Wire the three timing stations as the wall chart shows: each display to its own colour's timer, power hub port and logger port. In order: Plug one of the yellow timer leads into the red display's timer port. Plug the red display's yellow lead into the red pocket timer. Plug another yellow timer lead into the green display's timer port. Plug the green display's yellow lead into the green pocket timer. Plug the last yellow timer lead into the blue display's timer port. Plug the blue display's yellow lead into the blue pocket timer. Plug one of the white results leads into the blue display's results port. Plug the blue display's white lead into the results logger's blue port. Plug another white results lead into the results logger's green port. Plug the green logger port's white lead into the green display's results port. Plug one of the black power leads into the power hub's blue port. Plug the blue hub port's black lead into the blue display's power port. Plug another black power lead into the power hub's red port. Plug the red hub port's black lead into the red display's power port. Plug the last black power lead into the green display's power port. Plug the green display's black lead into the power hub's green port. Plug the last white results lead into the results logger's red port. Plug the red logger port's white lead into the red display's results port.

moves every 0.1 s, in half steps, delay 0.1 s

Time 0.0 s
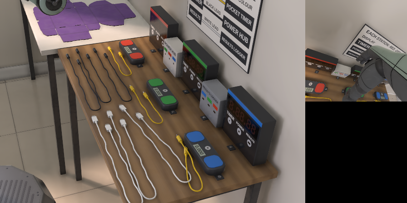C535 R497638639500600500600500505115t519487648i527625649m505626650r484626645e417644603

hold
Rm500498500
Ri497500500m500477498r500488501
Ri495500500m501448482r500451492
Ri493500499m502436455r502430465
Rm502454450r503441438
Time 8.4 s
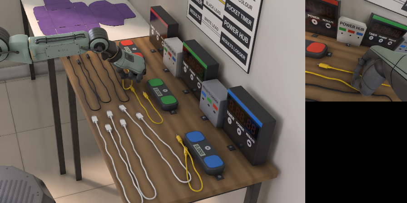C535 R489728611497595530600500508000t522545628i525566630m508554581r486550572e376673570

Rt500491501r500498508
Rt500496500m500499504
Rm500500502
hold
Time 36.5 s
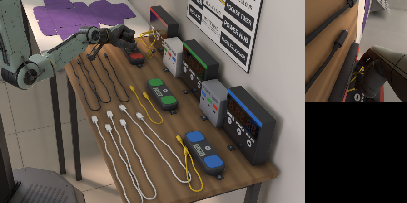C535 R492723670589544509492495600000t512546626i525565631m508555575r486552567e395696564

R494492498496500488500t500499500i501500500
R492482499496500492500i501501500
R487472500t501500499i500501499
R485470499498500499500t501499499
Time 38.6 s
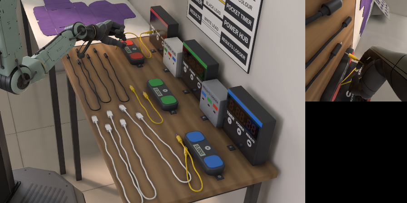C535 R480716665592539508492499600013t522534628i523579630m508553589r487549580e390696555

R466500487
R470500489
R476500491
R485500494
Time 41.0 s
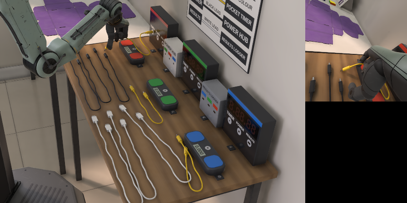C535 R466721669484599506531500595038t519517638i520595640m508553589r487549580e413692579

R500498504509508527500
R499498502505504515500
R500500500m500500501
hold
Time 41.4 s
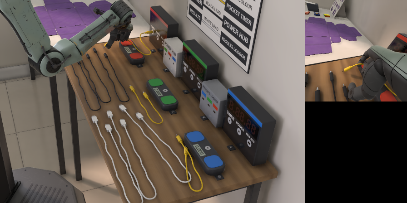C535 R466720670467594512536500593038t519517638i520595640m508553589r487549580e415691579

hold
hold
R495506513501496498500i500501500
R490510526500492500500i500501501
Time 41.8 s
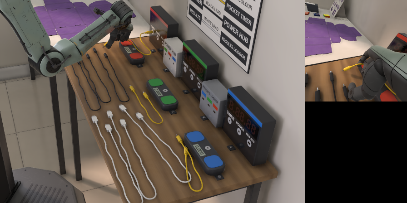C535 R466721671468594512536500593038t519517638i520595640m508553590r487549580e415691579

R487512534500488500500
R487510536500484500500
R489500528501474503500
R496486518502466505500
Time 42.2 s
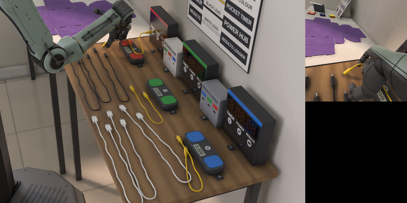C535 R463723678466594508525501597039t519517638i520597641m508553590r487549580e419688585

R500482511502468507500i500499499
R500486506502474507500
R499492502500486504500
hold
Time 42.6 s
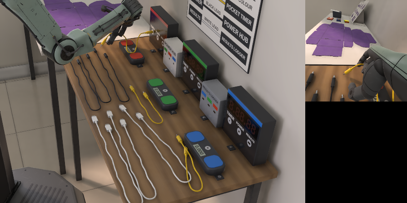C535 R462720680461592501503500600038t519517638i520596640m508553590r487549580e426684591

R501498498500500500500
Rm500500499
hold
hold
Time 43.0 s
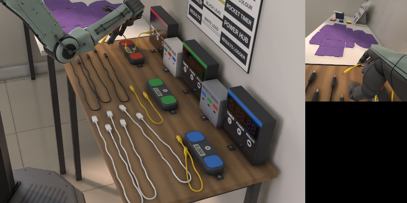C535 R462720679461592501502500600038t519517638i520596640m508553590r487549580e427684591

hold
R501502498509500499500
R500502494518498496500m500500501
R502502490530498494500
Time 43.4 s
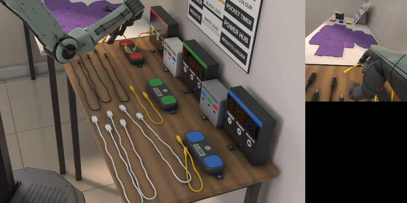C535 R462720679462592505502495600038t519517638i520596640m508553589r487549580e425686589

R502504488539498493500
R501506485543498495500
R502506488543500495500
R502508488543500495500
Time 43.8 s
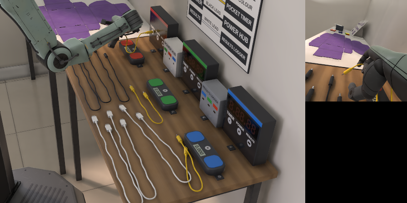C535 R463721678466589531499467594038t519517638i520596640m508553590r487549580e419690579

R502508488542500496500
R504508491533500497500
R503506493524500498500
R501502496513500499500
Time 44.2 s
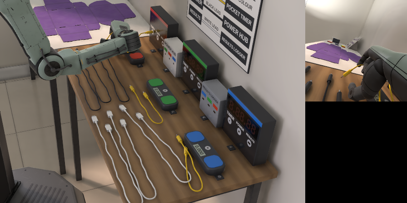C535 R464722677469578554498442582038t519517638i520596640m508553590r487549580e415692574

hold
hold
R497490507
R496478516497500501500t501502497i501498497
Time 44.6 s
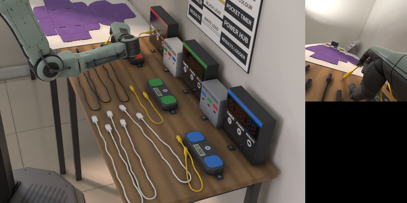C535 R464721677469576557498439579038t519517638i520596640m508553590r487549580e415692574

R496472516490500498500t502505492i502495492
R497472514481498495500t502505492i502495492
R495474513467496492500t501504493i501496494
R493474512455494489500t501504497i501496498
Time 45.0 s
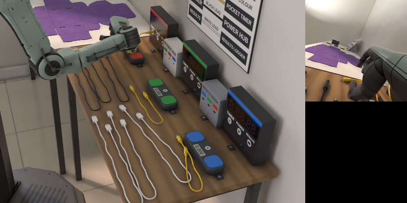C535 R463716680470583548495449586030t521522631i522590632m508553590r487549580e417691578

R494476511451494488500
R495478509455496489500
R495480507465496491500t500499501i500498499m500500499
R496486505475496493500t500505500i501492498m500500497r500500498
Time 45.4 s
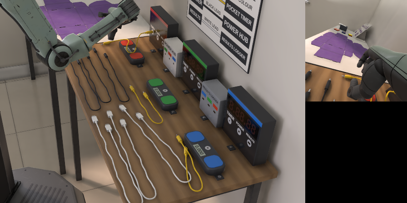C535 R462712681476596515489482598025t522525629i523587630m508553590r487549580e423687588

Rt500499500i500499500m500500499r499500500
Rt500501500m500500501
R500498500i499504501r500500501
hold
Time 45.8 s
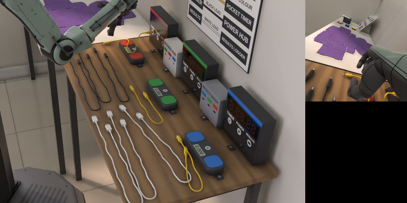C535 R461711681479597507488490599023t522526629i523585630m508553589r486549580e424685590

R500502500498498499500t500502499i500498500
R504512506497494503500t500505499i500495500
R508524514493490506500t500505500
R512534519490486509500i500495500
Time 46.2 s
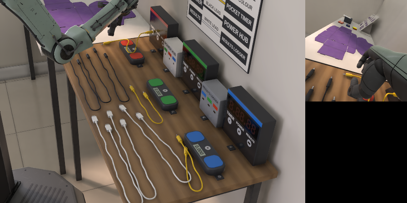C535 R462712681477597505485491598019t522529628i523582630m508553590r487549580e427683593

R514538525489482511500t500502500i500495500
R514536525489482511500t500502500
R512532519490486509500t500502500i500498500
R508524514492490505500t500503500
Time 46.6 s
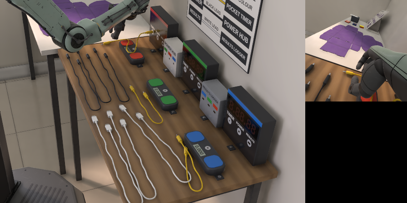C535 R464721686469595493472498596013t522533629i523577630m508553590r487549580e436674603

R504510508t500501499i500497499m500500499
Rt500499500i500499500m500499500
Rt501500500m499500500
Rt500501500i500502500m500500501
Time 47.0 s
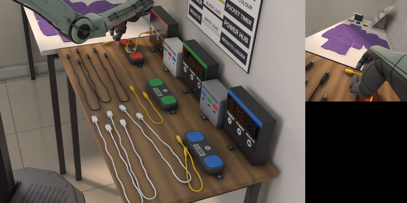C535 R465723687467594489469500595011t522534628i524576630m508552589r487549580e437672605

R498502499501502498500t500501500i500502500
R490510503501512498500
R481520506500522500500
R472530507501530498500
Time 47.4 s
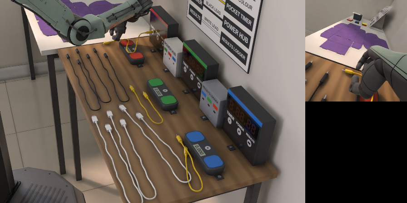C535 R464724688467594491475500597011t522535629i524577630m508552590r487549580e434676602

R471536508501532498500
R481536506503520499500
R493530502
R498518499500502500500
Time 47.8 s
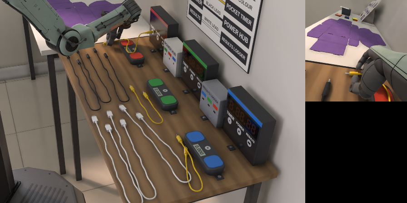C535 R459732690467595498493500600011t522535629i524578630m508552590r487549580e427682597

hold
hold
Rt500502500i500498500
Rt500505500i500495500
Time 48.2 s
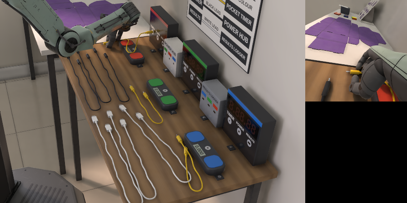C535 R459733690467595498494500600011t522535628i524578630m508552590r487549580e427682597

hold
Ri501495500
Ri501495500
Ri501495500
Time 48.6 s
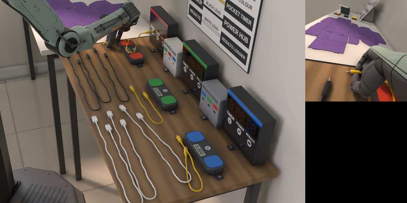C535 R459733690467595498494500600003t523540628i524572630m508552590r487549580e427682597

Rt499501500i500495500
Rt500499500i499500500
Rt500502499i500498498m500500498r500500499
Rt500505497i501495496m500499496r500500496
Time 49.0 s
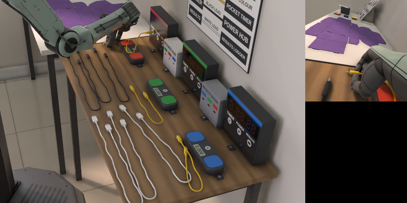C535 R459733690467595498494500600001t522540628i524569631m508552590r487549580e427682597

Rt501508497i502492496
Ri501493497m500500496r500500496
R500498500i501495499m500500496r500500497
R500490500t500503499i500497500m500500496r500500497
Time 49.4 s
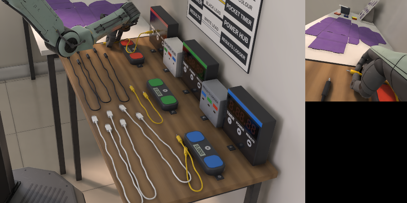C535 R459733690467595498494500600000t523542628i525567629m508552585r487549575e427682597

R500482500m500500496r500500497
R500476500m500500496r500501497
R500478500t501505498i501495498m500500496r500501497
R500488500
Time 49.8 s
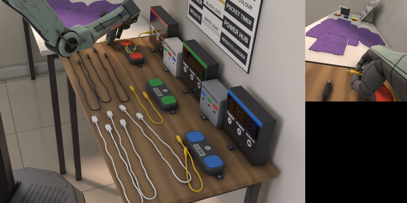C535 R459729690468595498494500600000t522542628i525567631m508552580r487549571e427682597

Rm500501497r500501497
hold
hold
R500480500501500498500t500507497i501495497m500501500r500501500
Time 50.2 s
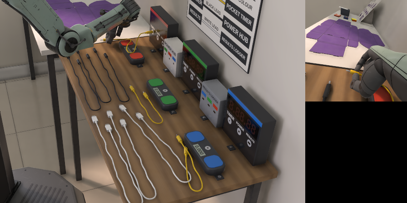C535 R459728690467595498494500600000t523542628i525566631m508553576r487550568e427682597

R505462498502500494500t501511495i502491495m500501501
R515460493506500479500t502515492i503487492
R526466488508500460500m500500499
R532472484513502447500t502517491i503484491m500500499
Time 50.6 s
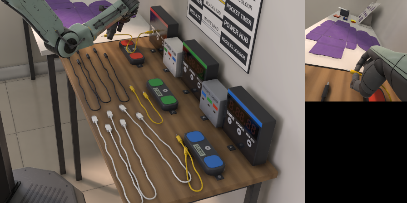C535 R462721689479598501494497600000t523543628i525566630m508554577r487551568e423684595

R539478481517504438500t502520489i504481488
R543480478514504435500t503523487i505479486
R541482475512506434500t503525484i505477483r500500499
R540486472508506433500t504527482i506475481
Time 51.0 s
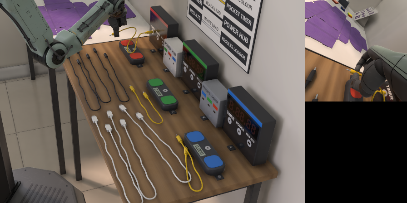C535 R473716685526596512493489599000t523543628i525566631m508554576r487551568e412691584

R540488466504506433500
R540490462502506432500
R539492459498506431500
R536494460496504437500
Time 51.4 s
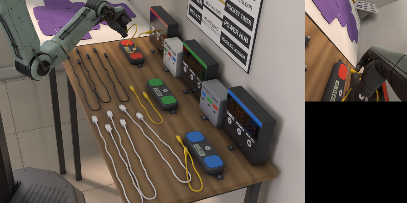C535 R484712677569571512492490599000t523544628i525566630m508554576r487551567e401695571

R530496464497504445500
R521500472498502459500
R513502482497500473500
R507502492497500486500t503525483i505476483m500500499
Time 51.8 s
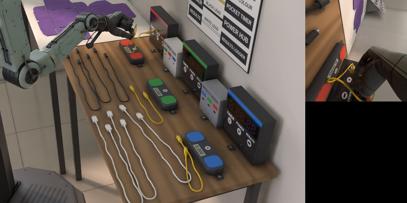C535 R491710670590542510492495600000t523544629i525566630m508554576r487551567e395696564

R503500499t503523486i505478485m500501498r499501499
Rt502520489i504481489m500501497r499501498
Rt501516492i503485492r500501498
R500504500t501514493i503486493m500500499r500501500
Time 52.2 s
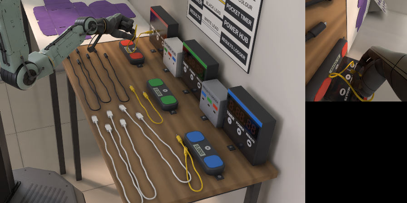C535 R491710670592539509491496600000t523543629i525566631m508555574r486552566e395696564

R504518500499502497500t501515492i503486492m500500501r500500501
R506532500496502494500
R504534500496500494500
R503528499
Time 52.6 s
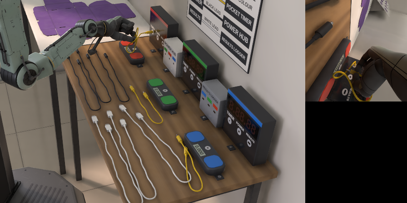C535 R492714670593536508492498600000t522543629i525566631m508555574r486552566e395696564

R501524498m500499501r500500501
R498520499
R498514499
Rt503518490i504483489
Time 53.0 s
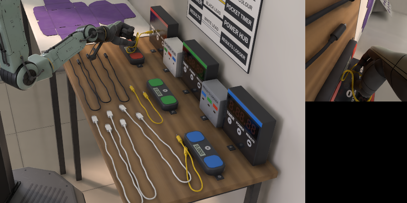C535 R492718670593535508492498600000t521543629i525566632m508554575r486552567e395696564

Rt504521488i504480487
Rt505523486i505478484
R501508498t506527483i506474481
R501500498t506529481i506472479
